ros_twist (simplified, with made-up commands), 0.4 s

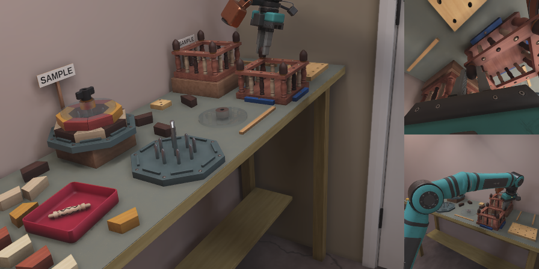R 864 -64 973, 3 24 -97, -99 14 0, 22. Camera -127 950 1324, 73 -55 -41, -63 -77 -9

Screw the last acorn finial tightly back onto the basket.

twist: {linear: {x: -0.002, y: 0.003, z: 0.000}, angular: {x: 0.00, y: 0.01, z: -1.95}}
gripper: {position: 0.000}
